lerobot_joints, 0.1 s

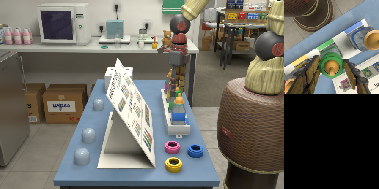R joints 18 -8 37 116 0 36 -149, 402 -116 139, 0 0 -100, 75 66 0, 54. Torso joints 249. Base. Camera 924 867 578, -32 -86 -39, -94 35 1
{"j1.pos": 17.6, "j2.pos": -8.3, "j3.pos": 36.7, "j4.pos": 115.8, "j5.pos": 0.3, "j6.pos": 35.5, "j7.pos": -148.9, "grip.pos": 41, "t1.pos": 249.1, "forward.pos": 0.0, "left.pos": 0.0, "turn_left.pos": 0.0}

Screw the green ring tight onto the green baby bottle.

{"j1.pos": 17.6, "j2.pos": -8.2, "j3.pos": 36.7, "j4.pos": 115.8, "j5.pos": 0.1, "j6.pos": 35.3, "j7.pos": -121.6, "grip.pos": 31, "t1.pos": 249.1, "forward.pos": 0.1, "left.pos": 0.0, "turn_left.pos": 0.0}
